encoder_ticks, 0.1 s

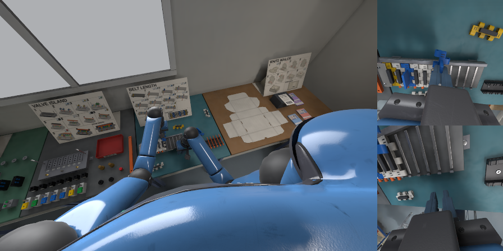R joints -19 -5 110 17 -98 22, 385 -46 67, 0 30 -95, 0 -95 -30, 14. L joints -21 21 84 0 -105 14, 528 40 100, 1 0 -100, -13 -99 0, 5. Torso joints 787. Base. Camera 96 -19 848, 51 -14 -85, -27 -96 0
1836,1990,3295,2239,930,2298,14,1804,2285,3008,2046,855,2205,5,787,0,0,2048

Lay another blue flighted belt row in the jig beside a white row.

1904,1967,3328,2178,880,2224,14,1773,2224,3091,2046,827,2311,0,787,0,0,2048
